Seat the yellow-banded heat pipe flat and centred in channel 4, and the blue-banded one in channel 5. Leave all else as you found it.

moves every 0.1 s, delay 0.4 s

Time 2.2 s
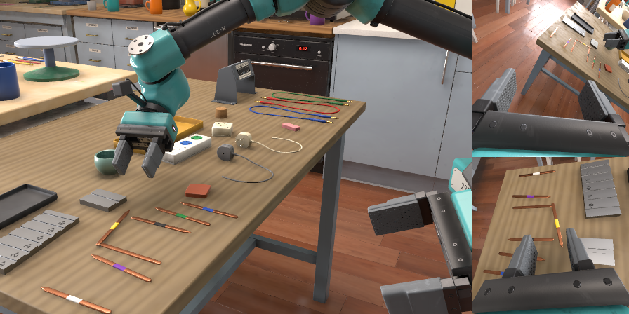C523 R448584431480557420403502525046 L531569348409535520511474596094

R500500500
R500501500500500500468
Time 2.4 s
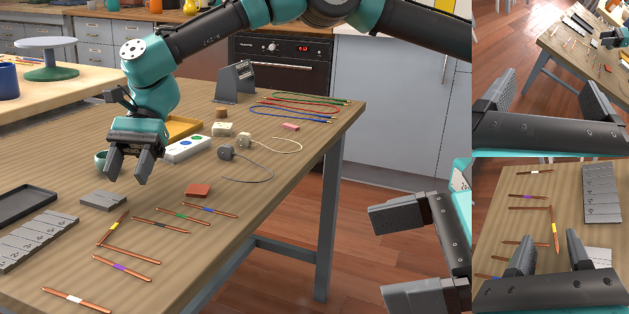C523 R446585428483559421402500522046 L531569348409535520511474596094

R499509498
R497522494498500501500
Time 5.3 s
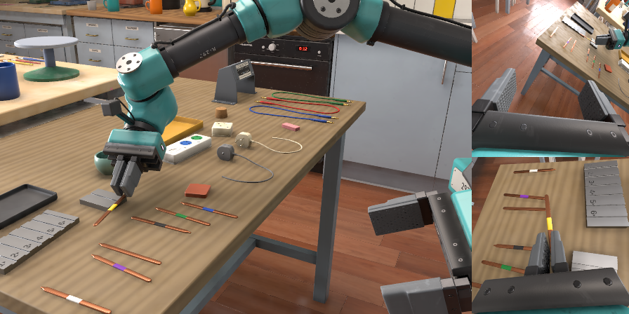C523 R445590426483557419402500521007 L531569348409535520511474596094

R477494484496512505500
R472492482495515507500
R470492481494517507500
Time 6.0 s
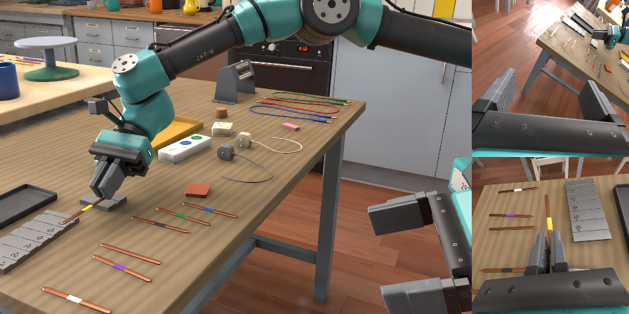C523 R436588420466550420407494536007 L531569348409535520511474596094

R478493493495518504500
R479493494495518503500
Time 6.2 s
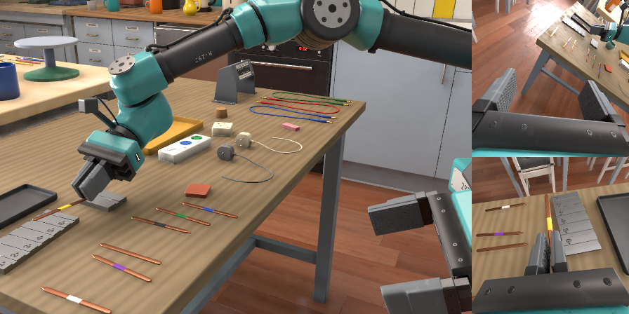C523 R430586416453545424413492548007 L531569348409535520511474596094

R481494495495518502500
R484496496495518501500
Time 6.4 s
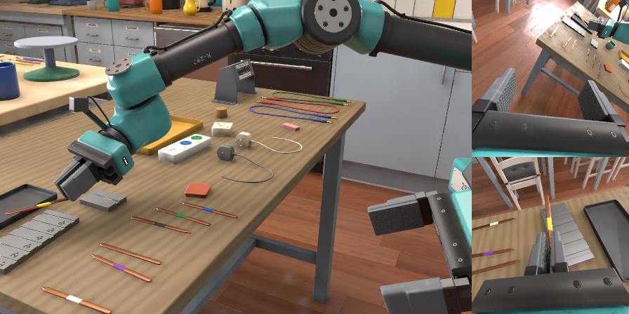C523 R424584413442540429420491560007 L531569348409535520511474596094

R486497498496519500500
R488499499496518499500
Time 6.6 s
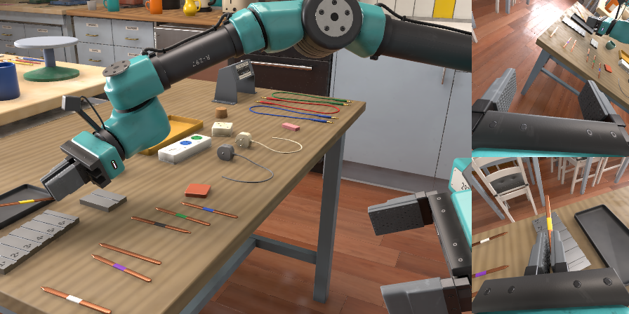C523 R419583412432536436429491570007 L531568348409535520511474596094

R491500499496517499500
R493501499496518498500
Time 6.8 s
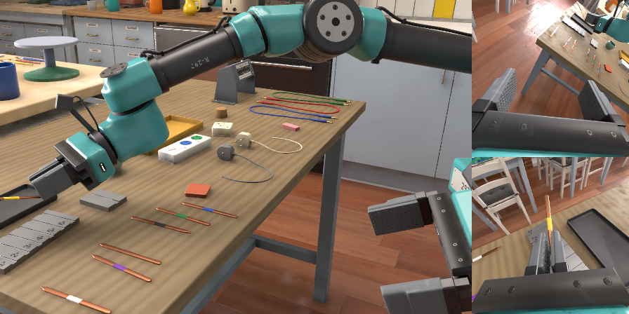C523 R415581411424533444439493579007 L531569348409535520511474596094

R495502500496518497500
R498505500496517496500
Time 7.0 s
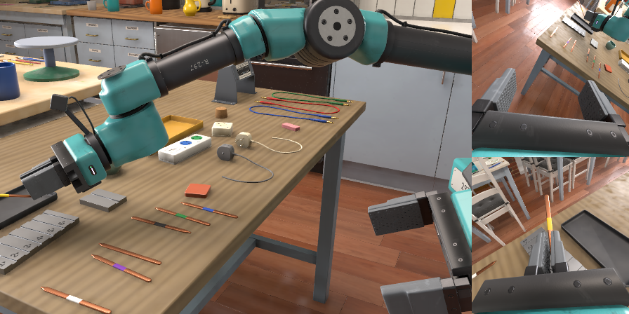C523 R412581410416531455451496587007 L531569348409535520511474596094

R500506500497516496500
R503507499497516495500
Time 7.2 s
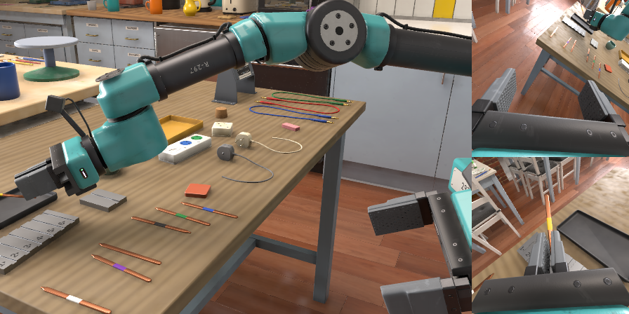C523 R410581410412531464463499593007 L531569348409535520511474596094

R505509500497516494500
R508509498497516493500
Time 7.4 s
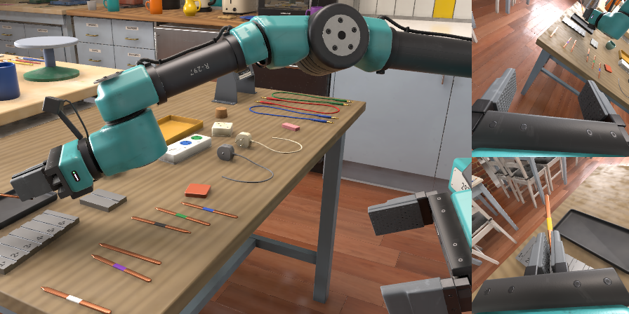C523 R409581410408532476476503597007 L531569348409535520511474596094

R511511497497515492500
R513512497497515491500
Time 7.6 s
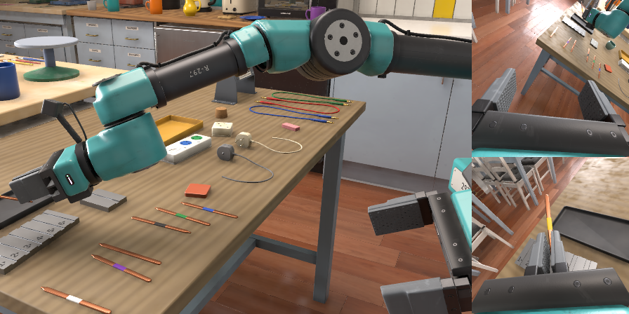C523 R409582410407534486488506599007 L531568348409535520511474596094

R514511497497514491500
R515512495497512491500
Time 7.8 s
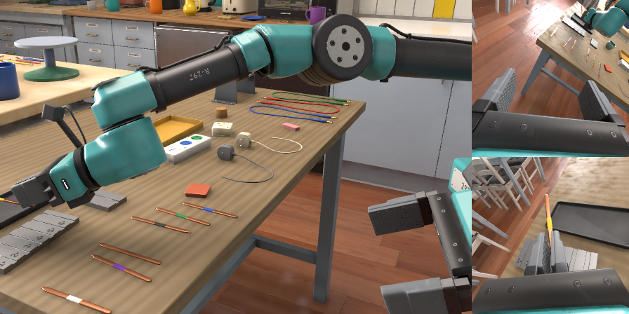C523 R410584410408538497500509600007 L531569348409535520511474596094

R514510495498510492500
R511507497498507494500
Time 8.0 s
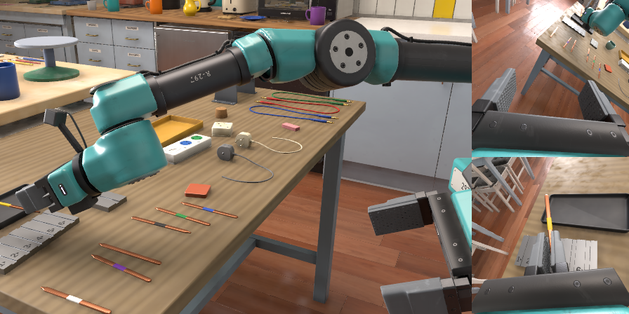C523 R412587410410544506512511599007 L531569348409535520511474596094

R507504498499505496500
R503502499
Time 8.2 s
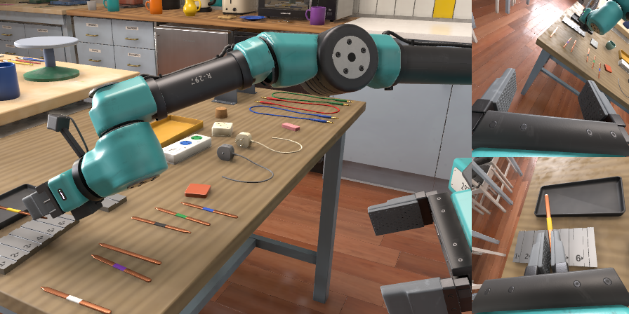C523 R415589409415550515524512596007 L531569348409535520511474596094

hold
hold
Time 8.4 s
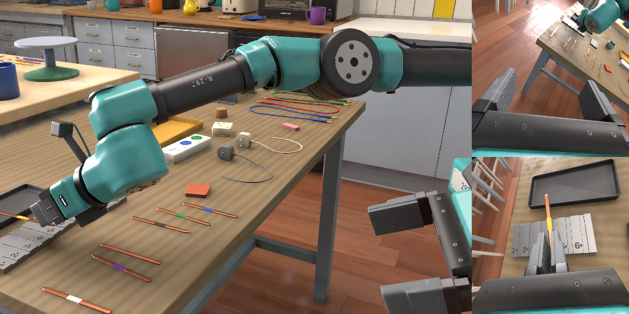C523 R418592408419555520532512594007 L531569348409535520511474596094

R500503500
R501506500
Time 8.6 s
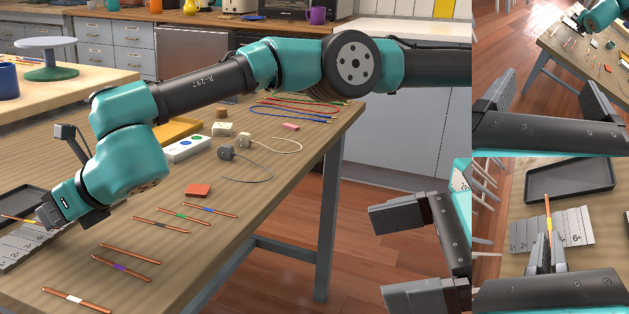C523 R420593408422558523536512592007 L531568348409535520511474596094

R501507500
R500506500
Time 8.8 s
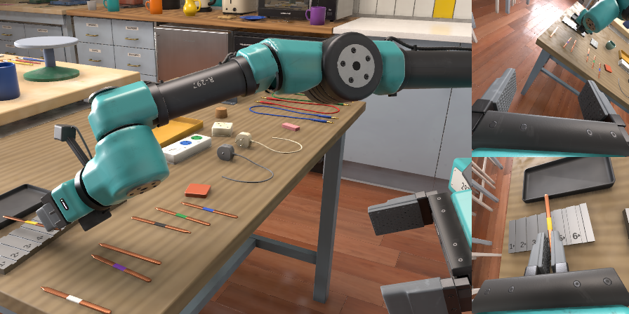C523 R420593407422558523537512592007 L531569348409535520511474596094

R500506501
R500505500
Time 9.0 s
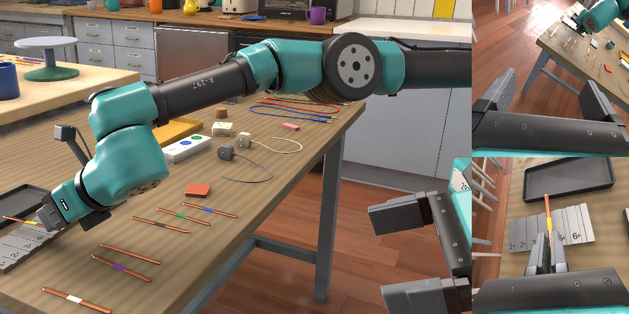C523 R420593407422558523537512592007 L531569348409535520511474596094

R500504500
R500503500
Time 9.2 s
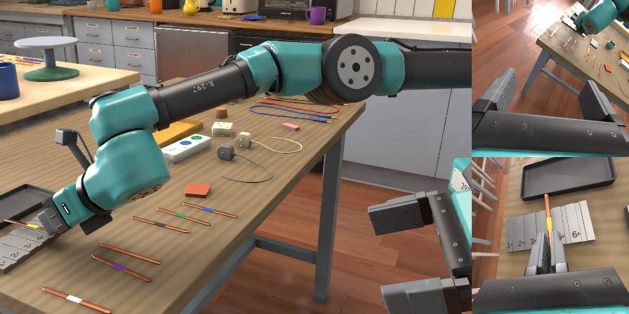C523 R421595407422558523537512592007 L531568348409535520511474596094

hold
R500502500
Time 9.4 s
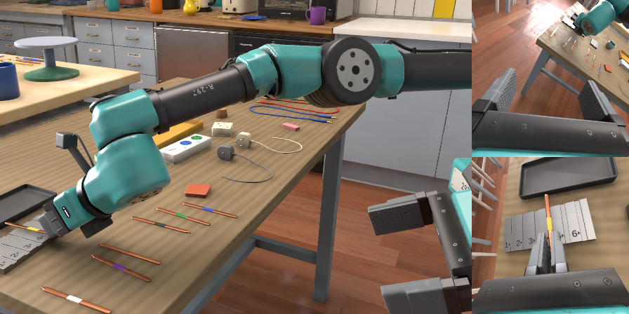C523 R421596407422558523537512592007 L531569348409535520511474596094

hold
hold
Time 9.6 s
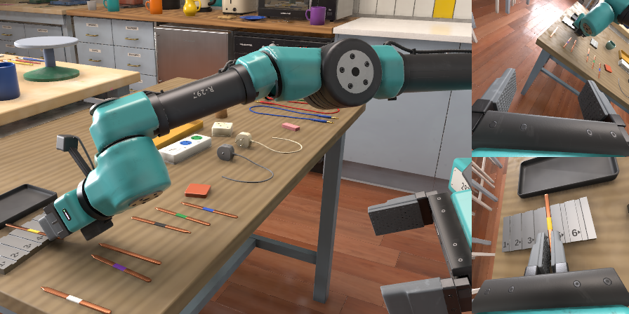C523 R421597407422558523537512592007 L531569348409535520511474596094

R500500500
hold
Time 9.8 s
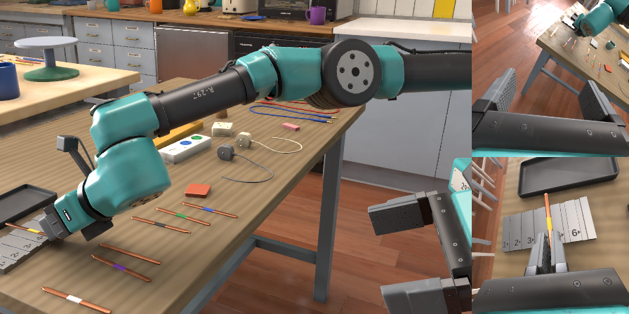C523 R421597407422558523536512592007 L531568348409535520511474596094

R500499500500501500500
hold
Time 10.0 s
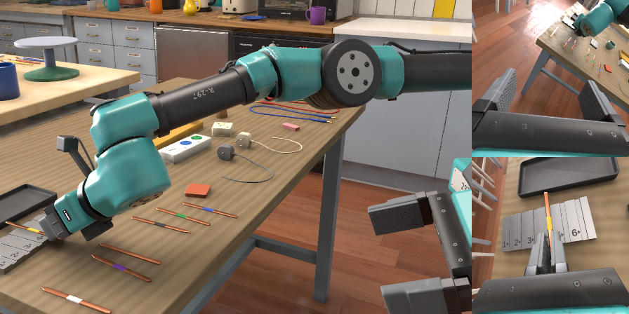C523 R421597407422558523537512592007 L531568348409535520511474596094

R501500500
R501501500
R500502500
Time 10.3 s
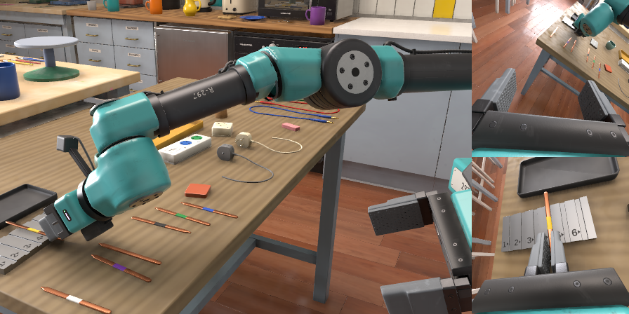C523 R421597407422558523537512592007 L531569348409535520511474596094

R500503500
hold
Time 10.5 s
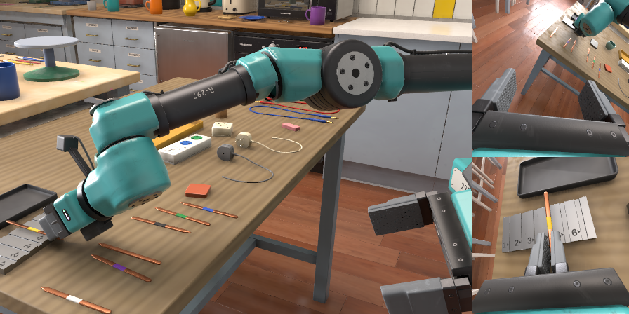C523 R421597407422558524537512592007 L531569348409535520511474596094

hold
hold
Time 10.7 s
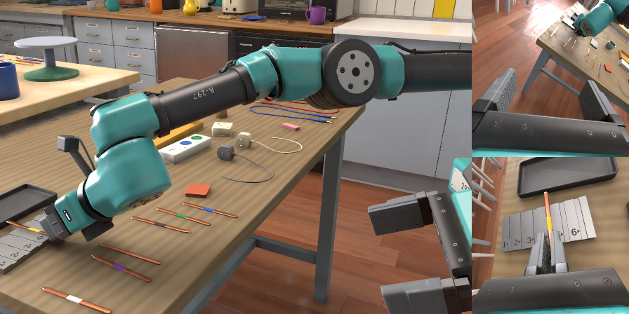C523 R421597407422558524537512592007 L531569348409535520511474596094

R500500500500500500510
R500499500500500500506
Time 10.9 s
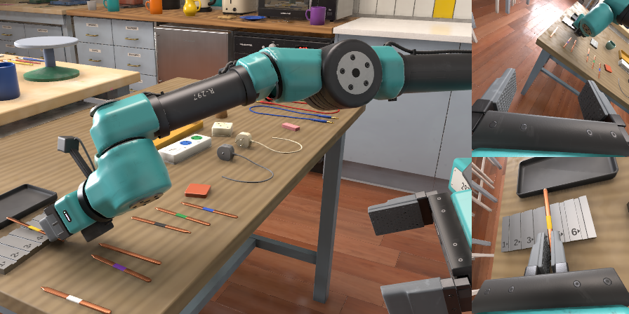C523 R421597407422558524537512592007 L531568348409535520511474596094

hold
hold
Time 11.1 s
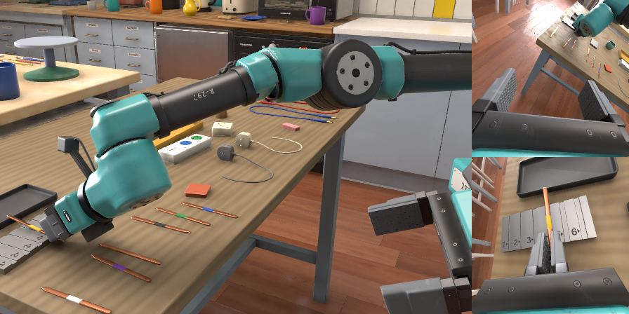C523 R421597407422558524537512592007 L531568348409535520511474596094

hold
hold
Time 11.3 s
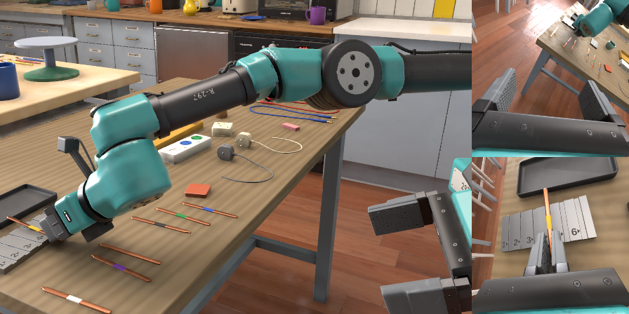C523 R421597407422558524537512592013 L531569348409535520511474596094

hold
R499497500500499500500
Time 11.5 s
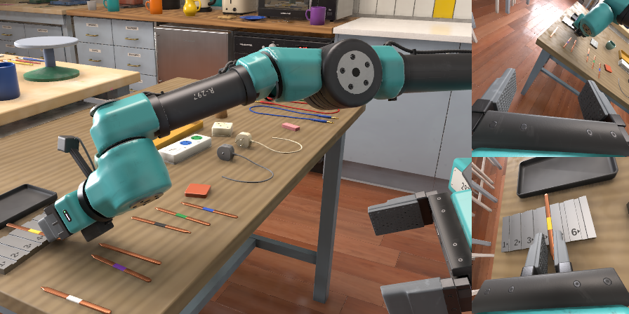C523 R421597407422558524537512592013 L531569348409535520511474596094

R497494501501497499487
R492495502504492499500
R488498503506487499500
R488501502507486498500
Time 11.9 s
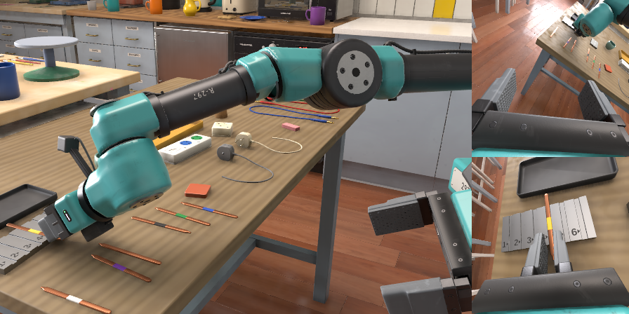C523 R421597407422558524537512592013 L531569348409535520511474596094

R491501501506487498500
R495503500504491499500
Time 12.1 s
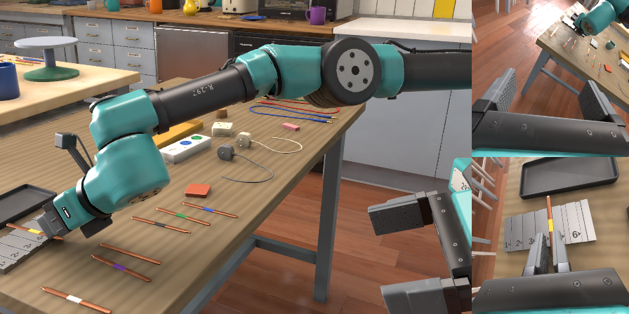C523 R420596407422558522534510594006 L531569348409535520511474596094

R498504501
hold
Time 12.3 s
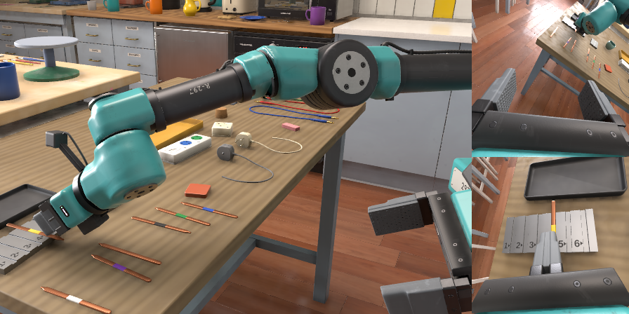C523 R417595408421558517524505597000 L531568348409535520511474596094

hold
hold
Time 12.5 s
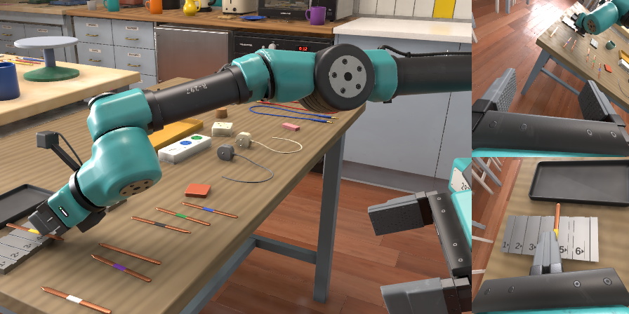C523 R416596408420559512515500599000 L531568348409535520511474596094

R502492501
R506482502500501499540
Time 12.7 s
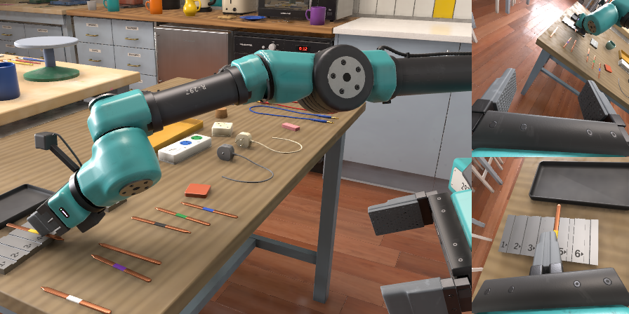C523 R415596408420559511514500599000 L531568348409535520511474596094

R516476505500503499540
R527478508499504499540
R536483510499505498534
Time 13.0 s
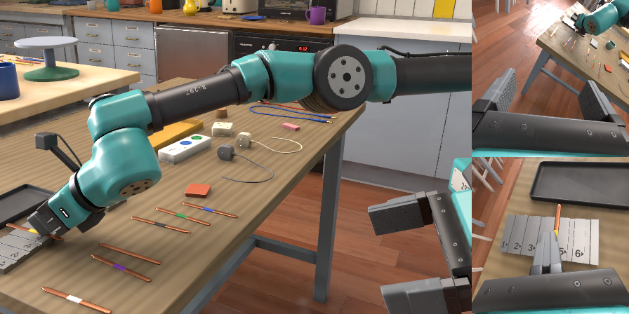C523 R415596408420559511514500599000 L531568348409535520511474596094

R545492512500506497500
R549499513500507497500
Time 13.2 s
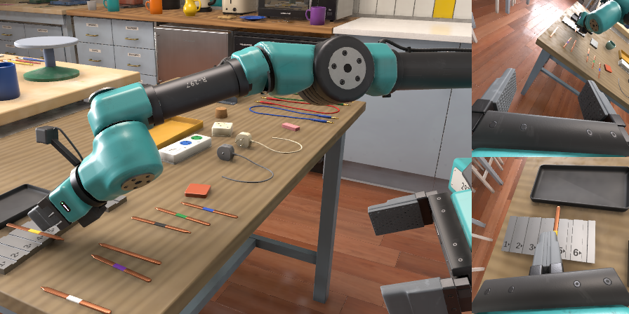C523 R416593408420559512514500599003 L531569348409535520511474596094

R550500513499507498500
R550501514499507498500
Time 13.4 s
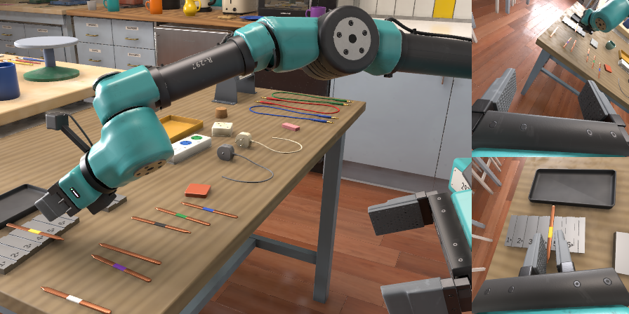C523 R422588410421559514517500599021 L531569348409535520511474596094

R550501514500506497500
R551501514500507497500
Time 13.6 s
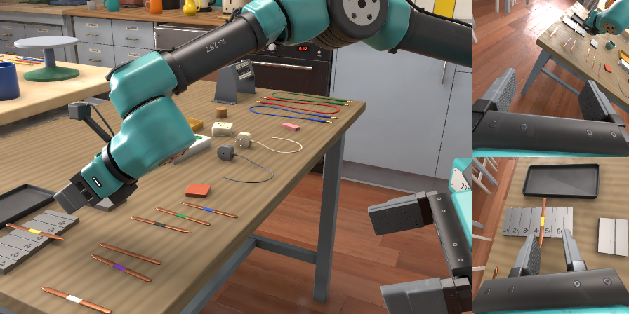C523 R431586413422561517521500598039 L531569348409535520511474596094

R550501515500507497500
R550501514500507498500
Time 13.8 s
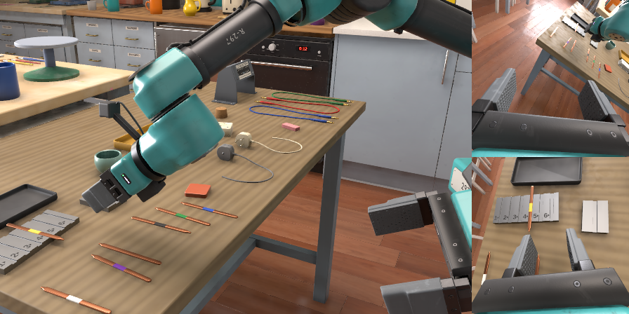C523 R442586415424562520526501597046 L531569348409535520511474596094

R550501514500507498500
R547501513500506497500
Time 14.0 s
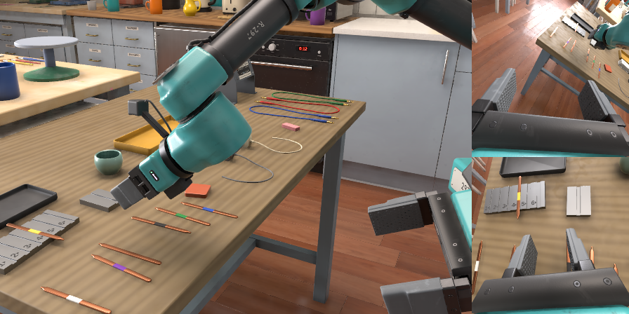C523 R453586418426563523530501595046 L531569348409535520511474596094

R541500511500506498500
R532500509500505498500
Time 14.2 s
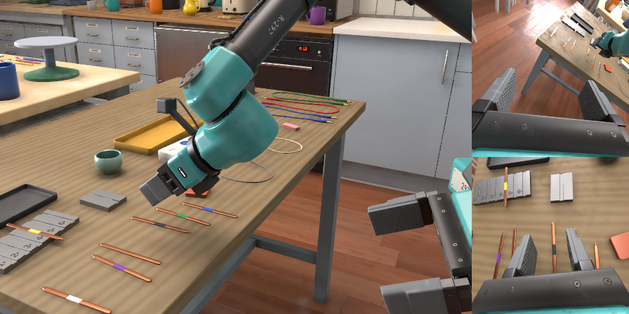C523 R464586422428564526534501594046 L531569348409535520511474596094

R522501507
R512501504500502499500
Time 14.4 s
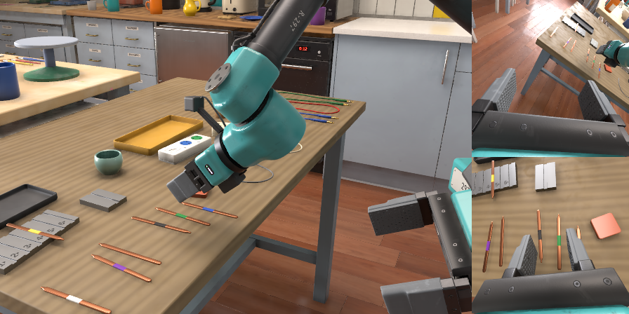C523 R474586425430565529539501592046 L531569348409535520511474596094

hold
R501500500
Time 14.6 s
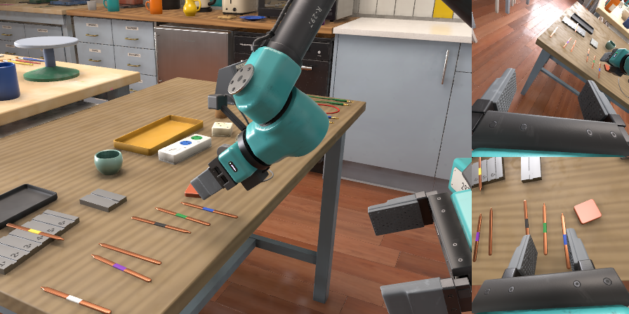C523 R483586427432566532542500591046 L531569348409535520511474596094

hold
hold
